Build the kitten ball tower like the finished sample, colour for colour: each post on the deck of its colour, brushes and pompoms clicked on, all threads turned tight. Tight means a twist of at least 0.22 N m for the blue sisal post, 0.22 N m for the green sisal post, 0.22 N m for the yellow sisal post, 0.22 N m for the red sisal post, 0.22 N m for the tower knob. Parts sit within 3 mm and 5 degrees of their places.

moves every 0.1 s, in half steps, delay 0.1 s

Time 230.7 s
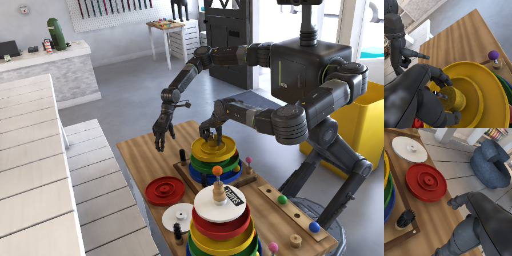C529 R450680545500600500452500412096t515489623i524605625m506605626r490540566l479539560e503606626 L503671525500600500576499435048t515485624i524422625m506422625r490459566l478461560e559613441

L502496500500404502500
L500496502498398502500
L500498500498392500500e462524570
L502498500500392500500
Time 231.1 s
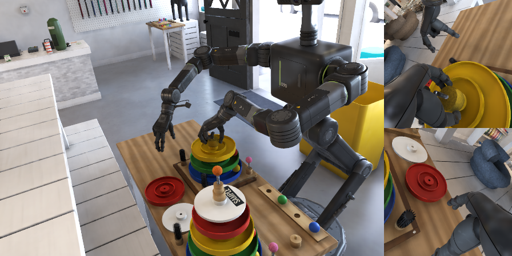C529 R450680545500600500452500412096t515489623i524605625m506605626r490540566l479539560e503606626 L503671526500600500600500499048t515485624i524422625m506422625r490460566l479461560e554618450

L502498498498400500500
L504498499498422500500e474518572
L504498499498444500500
L504500497498470498500
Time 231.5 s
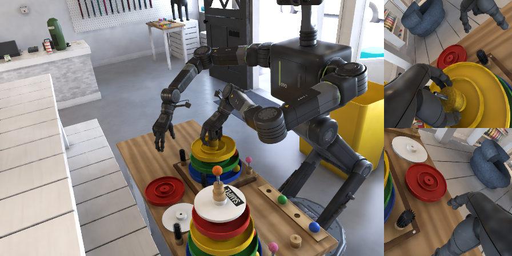C529 R450680545500600500452500412096t515489623i524605625m506605626r490540566l479539560e503607626 L503671526499600500587500550048t515485624i524422625m506422625r490460566l479461560e550622461

hold
L502498498500498500500
hold
hold
L502498500500502500500t500495500i500505500m500505500
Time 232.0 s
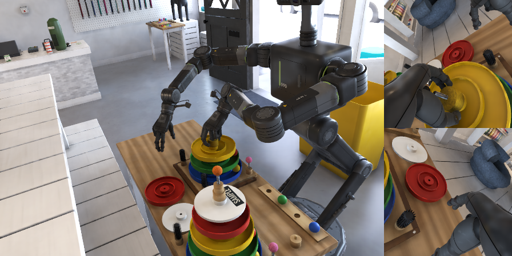C529 R450680545500600500452500412096t515489623i524605625m506605626r490540566l479539560e503607626 L503671525500600500582500557048t515485624i524422625m506422625r490460566l479461560e549623465

L502498500500504500500
L502498500500506500500t500495500i500505500m500505500
L502498498500508500500t500501500i500506500m500505500
L504498497500520500500m500499500
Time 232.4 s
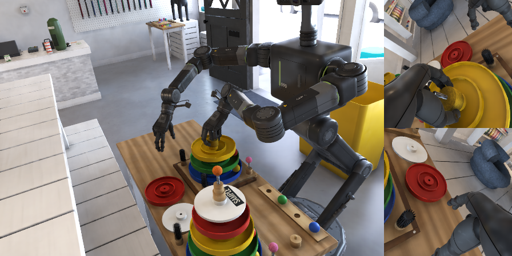C529 R450680545500600500452500412096t515489623i524605625m506605626r490540566l479539560e503607626 L503671526500600500584500554040t516483625i524428626m506427625r490460566l479461560e549623464

L504498499500536500500t499499500i500501500m500501500
L504498499500562500500t500490499i499503499m500503499r500500499l500500499e515480450
L504498499500586500500t501484497i499507498m500507498r500500497l501500497
L504496499502600500500t501488498
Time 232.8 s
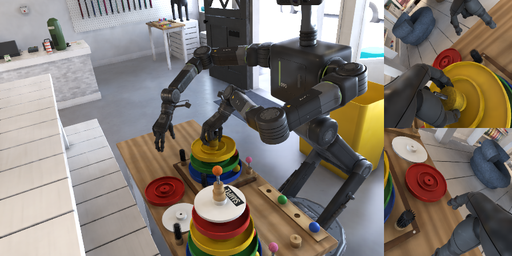C529 R450680545500600500452500412096t515489623i524605625m506605626r490540566l479539560e503606626 L503671525500600499599500517038t516481624i524429625m506428625r490460565l479461558e552619454

L504498499502606500500t500487497m500507498r500500497l501499497e534472429
L504496499502604500500t500485497i499509498m500508498r500500497
L504496499502598500500t500483497i499510498m500509498r500500497l500500498e519456460
L504496499502590500500t500482496i499511497m500510497r500500497l500500498
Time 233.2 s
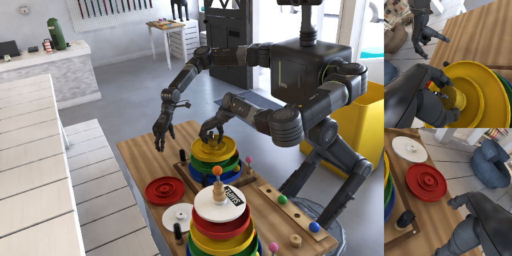C529 R450680545500600500452500412096t515489623i524605625m506605626r490540566l479539560e503607626 L503671526500600499585499448037t515480624i524429625m506428625r490460561l479460555e558613442

L504496499502582500500t501482496i499511498l500500498
L502496500502574500500r500499497l500499498
L502496498502574500500l500499498
L502496498500578500500e487518521
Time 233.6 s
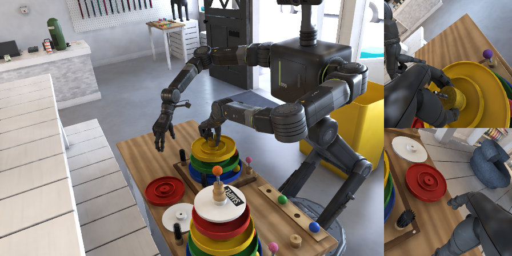C529 R450680545500600500452500412096t515489623i524605625m506605626r490540566l479539560e503606626 L503671526500600500546500411036t515480624i524429626m506428625r490459558l479459552e558611441

L502496500500580500500r499499499l500499499
L502496500500590500500e473524552
L502496498500602500500
L502496498500610500500r500499499l500500499
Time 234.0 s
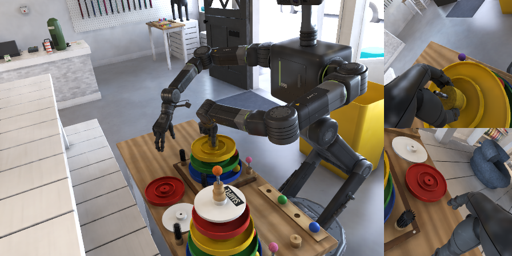C529 R450680545500600500452500412096t515489623i524605625m506605626r490540566l479539560e503606626 L503671526500600500485500401036t515480624i524429626m507428625r490458557l478458552e553616451

L502496498500610500500
L502496500500608502500e456486614
L502496500498602502500
L502496498498584502500
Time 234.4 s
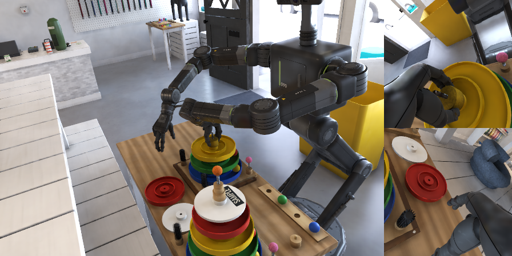C529 R450681545500600500452500412096t515489623i524605625m506605626r490540566l479539560e503606626 L503671526500600501422501437036t516480624i525429626m507428625r490457556l478458551e545615472

L502494498498560500500
L502494498498532500500
L502496498496514501500
hold
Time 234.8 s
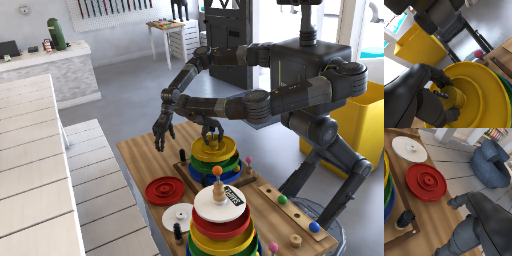C529 R450680545500600500452500412096t515489623i524605625m506605626r490540566l479539560e503606626 L503671526501600501408501462036t516479624i525429626m506428625r490457556l478458551e544614482

hold
L502496498500498502500t500485497i498509498m500508498
L502496498500494502500t500494499i499504499m500503499
L502496498500480502500t500501500i500499500m500499500
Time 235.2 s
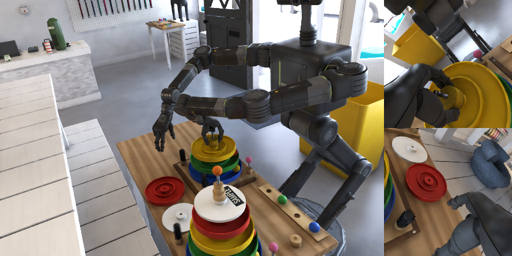C529 R450680545500600500452500412096t515489623i524605625m506605626r490540566l479539560e503606626 L503671526500600501408501461037t515480624i524428626m507428625r490457556l478458551e544614481

L502496500498462500500
L502496498498438500500t501502500i500499500m500499500e512502435
L504498497500416500500t501502500i500498500m500498500
L504498497500400502500t501504500i500495500m500496500
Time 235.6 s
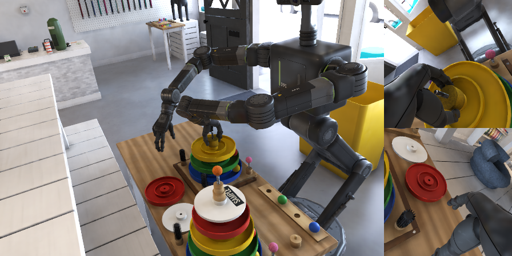C529 R450680545500600500452500412096t515489623i524605625m506605626r490540566l479539560e503606626 L503671525500600499431500428042t516482624i525425626m507425625r490457556l478458551e546615468

L504498499502392502500t500503500i499494500m500496500r500502503l500501501e541508391
L504496499502388502500r500502506l501502505
L504498499502390500500t499500500i499499500r500502505
L504498501502404500500i500501500l501502504e529458438
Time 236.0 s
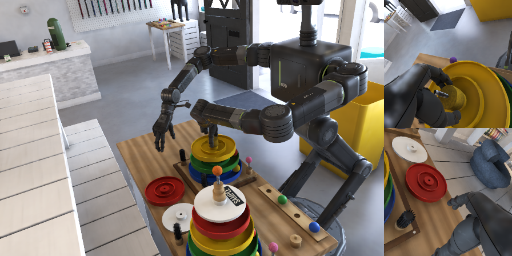C529 R450680545500600500452500412096t515489623i524605625m506605626r490540566l479539560e503606626 L503671525500600499500499400049t516485624i524420626m507422625r490460561l479460555e555615448

L502496502502418502500r500500502l500501504
L502496500500424502500r500500502l500500504
L504498499502428500500r500500502e508458486
L506498499502430498500r500500502e506494491
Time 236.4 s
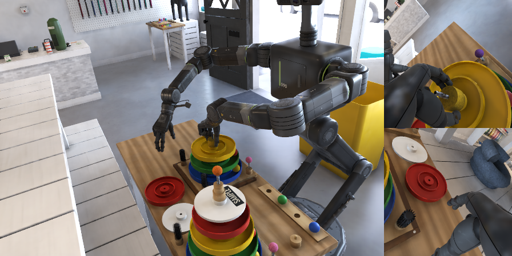C529 R450680545500600500452500412096t515489623i524605625m506605626r490540566l479539560e503606626 L503671525499600499552500414049t515485624i524421626m507421625r490460564l478461559e557604442

L504500499500430500500r500500502e507544495
L502500500500418500500r500500502e505582505
L500496500500404502500
L500496500500394502500
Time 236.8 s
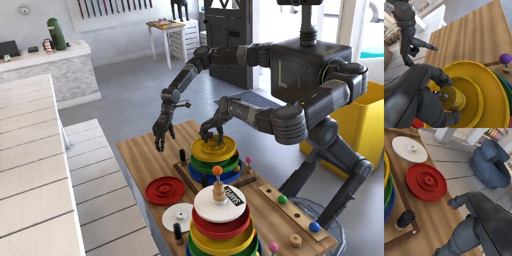C529 R450680545500600500452500412096t515489623i524605625m506605626r490540566l479539560e503607626 L503671525501600500585499448049t515485624i524421626m507421625r490460566l478461560e559612441

L500496502498392502500
L500498502498392500500
L502498500498398500500e462514584
L504498497500414500500
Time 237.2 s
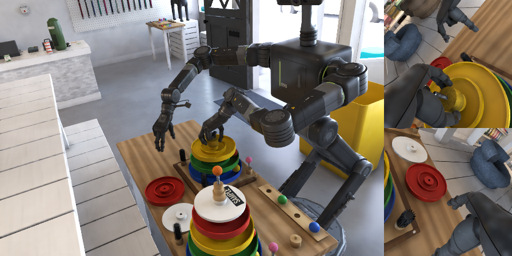C529 R450680545500600500452500412096t515489623i524605625m506605626r490540566l479539560e503607626 L503671526500600500596500528049t515485624i524421626m507421625r490460566l478461560e552621457

L504498497498438500500
L504500497498464498500
Le493496518
hold
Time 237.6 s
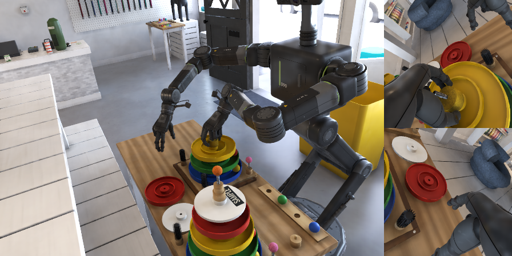C529 R450680545500600500452500412096t515489623i524605625m506605626r490540566l479539560e503606626 L503671526500600500584500555049t515485624i524421626m507421625r490460566l478461560e549623464

L502496500500500500500
hold
Lt500496500i500505500m500504500
L504500499500502500500t500495500i500506500m500505500
L504500499500504500500i500506500m500505500
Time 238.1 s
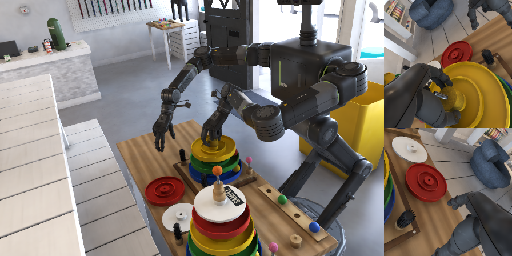C529 R450680545500600500452500412096t515489623i524605625m506605626r490540566l479539560e503606626 L503671526500600500584500555042t515482624i524425626m507425625r490460566l478461560e549622464

L502498498500504500500t500501500i500507499m500505500
L502498498500510500500i500504500m500501500
L502498500500522500500t500493499i499503499m500502499r500500499
L504498499500542500500t501485498i499507499m500506498r500500497l501500497
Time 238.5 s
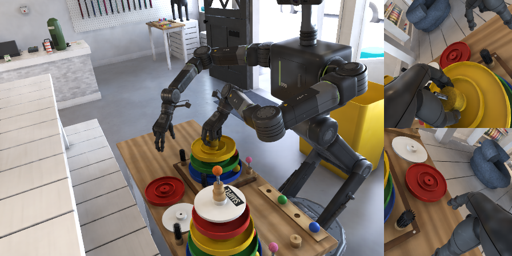C529 R450680545500600500452500412096t515489623i524605625m506605626r490540566l479539560e503606626 L503671525500600499588500548039t515482624i524429626m507427625r490460566l478461560e550621462

L504496499500568500500t501479496i499511497m499509497
L504496499502588500500r500500497e527474428
L504498499502602500500t501480495i498513497m500511497r500500497l501500498
L504496499502606500500m500510497l501500498
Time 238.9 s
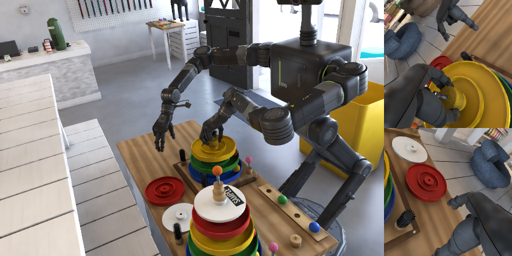C529 R450680545500600500452500412096t515489623i524605625m506605626r490540566l479539560e503606626 L503671526501600499600499493036t515480624i524429625m506428625r490460562l479461556e555617449

L504496499502602502500r500500497l500500498e527464446
L504498499502596500500l500500498e514450465
L504498499500588500500i499513497r500499497l500500498
L502496498502578500500
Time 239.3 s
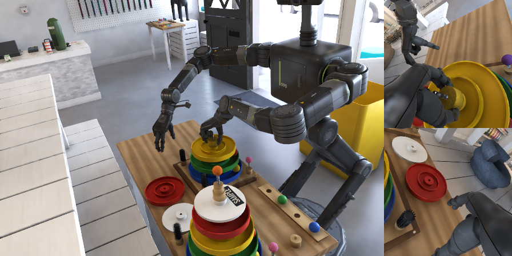C529 R450680545500600500452500412096t515489623i524605625m506605626r490540566l479539560e503607626 L503671526500600499573499432036t515479624i524429625m506428625r490460559l479461554e558609441

L502496498502574500500r500499498l500499498
L502496498502576500500
L502496500500578502500e486524525
L502496500500582502500r499499499l500499499
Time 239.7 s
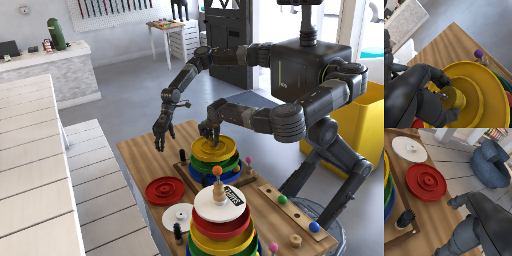C529 R450680545500600500452500412096t515489623i524605625m506605626r490540566l479539560e503606626 L503671525500600500529500404036t515480624i524429626m506428625r490459557l479460552e557612443

L502496500500592500500
L502496500500602500500e459522579
L502496500500610500500r500498499l500499500
L502496500500610500500
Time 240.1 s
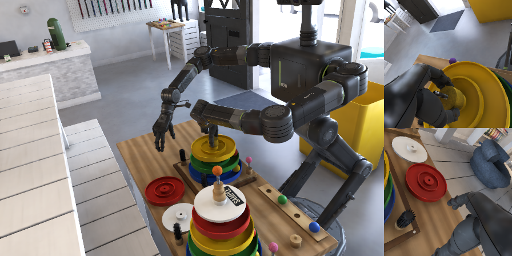C529 R450680545500600500452500412096t515489623i524605625m506605626r490540566l479539560e503606626 L503671526500600500461500408036t516480624i524429626m506428625r490458556l478459551e550616457

L502496500500608500500e460486617
L504496499500598500500
L504496499498578500500t499480495
L502496500498556500500
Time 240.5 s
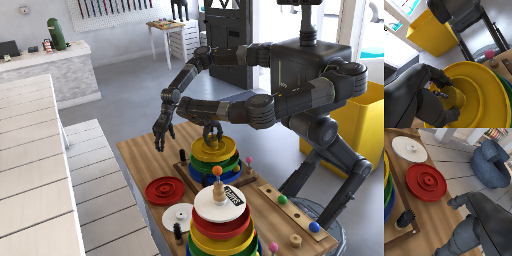C529 R450680545500600500452500412096t515489623i524605625m506605626r490540566l479539560e503606626 L503671526500600501415501447036t516480624i524429626m506429625r490457556l478458551e545615473

L502496500498530500500
L504496499498512500500
hold
hold
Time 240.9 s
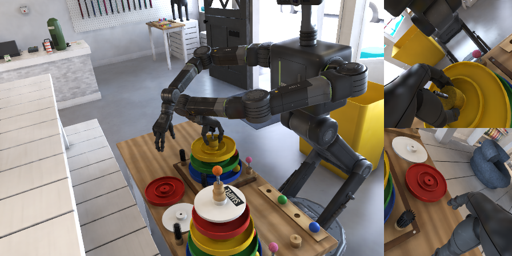C529 R450680545500600500452500412096t515489623i524605625m506605626r490540566l479539560e503606626 L503671525501600501407501464036t515480624i524429626m506429625r490457556l478458551e543614482

L502496500498498502500t499485497i498509498m500507498
L502496500498494502500t500495499i499503499m500502499
L502496500500480500500t500501500i500499500m500499500
L502496500500460500500t500501500i500499500m500499500e505502460
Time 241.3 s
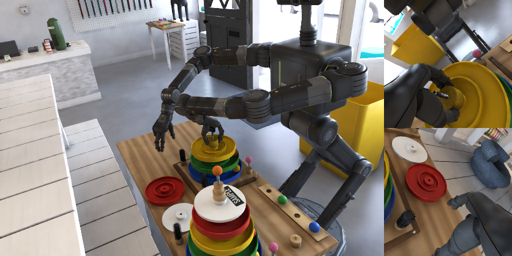C529 R450680545500600500452500412096t515489623i524605625m506605626r490540566l479539560e503606626 L503671526500600500409500459038t515481624i524428626m506428625r490457556l478458551e544614480

L502496498500432500500t500501500i500499500m500498500
L504498497500406500500t501502500i500498500m500498500
L504498497500390500500t501504500i500494500m500496500r500501501l500501501e538512385
L504498497500384502500i499494500m500496500r500501502l500500503
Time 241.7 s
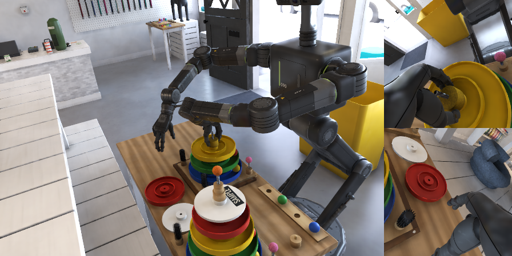C529 R450680545500600500452500412096t515489623i524605625m506605626r490540566l479539560e503606626 L503671526500600499448500415045t515484624i524424626m506425625r490457556l478458551e548616462

L504496497500388502500t500501500i499497500r500502506l500501504e545490400
L504498499502394502500r500501504l501502506e538470418
L502498500502408502500r500501507
L502498500502420500500l500500502e516446465
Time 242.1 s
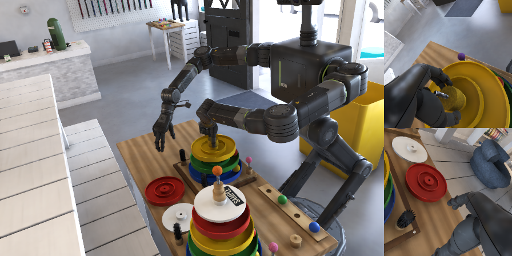C529 R450680545500600500452500412096t515489623i524605625m506605626r490540566l479539560e503607626 L503671525500600499519499402049t515485624i524421626m506422625r490459562l478460558e556611445

L502498500502428500500r500501503l500500501
L504498499502430500500r500500501l501500501e506462489
L506498501500432500500r500500501e508512490
L504498499500430500500e509554494
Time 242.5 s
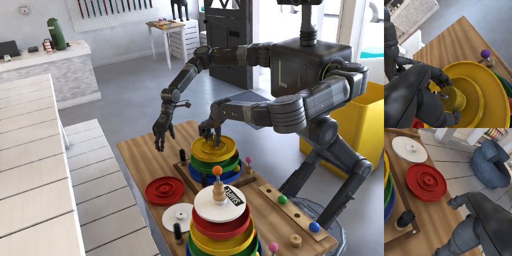C529 R450680545500600500452500412096t515489623i524605625m506605626r490540566l479539560e503606626 L503671526500600500563499422049t515485624i524421626m506422625r490460566l479460559e558604441

L500498498500428502500l500501501e503564506
L500498498500416502500
L500496500500402500500
L500496502500394500500
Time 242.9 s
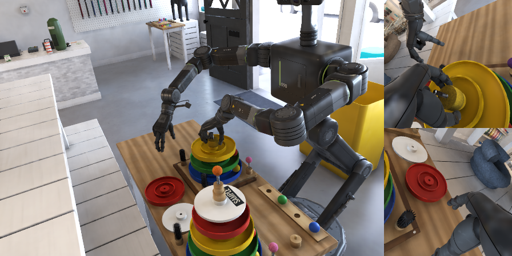C529 R450680545500600500452500412096t515489623i524605625m506605626r490540566l479539560e503606626 L503671525500600500595500469049t515485624i524421626m506422625r490460566l478461560e557615444

L500498502498392500500e461524576
L502498500498406500500
L502496500498428500500
L504498497498456500500
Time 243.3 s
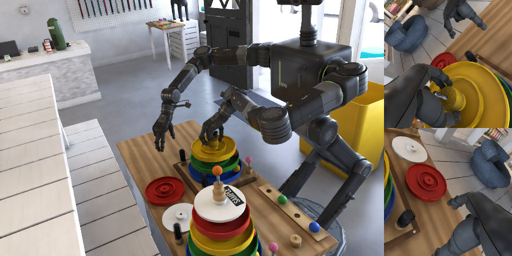C529 R450680545500600500452500412096t515489623i524605625m506605626r490540566l479539560e503606626 L503671526500600500596500528049t515485624i524421626m506422625r490460566l478461560e552619455

L504498499498480500500
hold
L502498500500500500500
hold
Lt500497500i500503500m500502500
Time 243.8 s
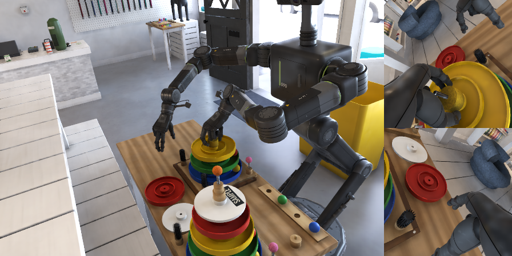C529 R450680545500600500452500412096t515489623i524605625m506605626r490540566l479539560e503606626 L503671526500600500591500541049t515485624i524421626m506422625r490460566l478461560e550621460

L502498500500502500500t500495500i500505500m500505500
L502498500500504500500i500506500
L502498498500504500500t500496500i500506500m500505500
L502498498500506500500t500501500i500506500m501500500
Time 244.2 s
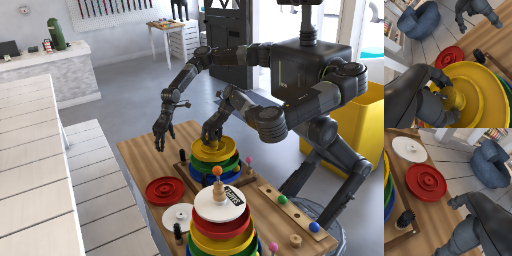C529 R450680545500600500452500412096t515489623i524605625m506605626r490540566l479539560e503606626 L503671526500600500592500540040t516482624i524427626m506426625r490460566l478461560e550621460

L504498499500520500500t500497500i500502500m500501500
L504498499500540500500t500489498i499505498m500504498r500500498l500499498e510484468
L504498499500568500500t501482497i499508498m500508498r500500497l501500497
L502498498500592500500t500487497i499507498m500506498r500500497l501499497
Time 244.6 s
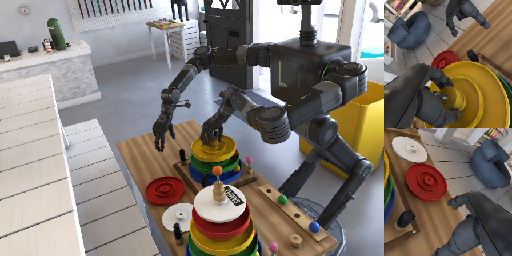C529 R450680545500600500452500412096t515489623i524605625m506605626r490540566l479539560e503606626 L503671526500600499598500521038t516480624i523428625m506427625r490460565l478461558e551619456

L502498498502608500500t500485497i500508498m500507498r500500497l501499497e535468426
L504498497502610500500t500482496i499510498m500509498r500500497e528454442
L502498498502598500500t501480496i499511498r500500497l500500498
L502498498502584500500t501481496m500510498r500500497l500500498e507464482
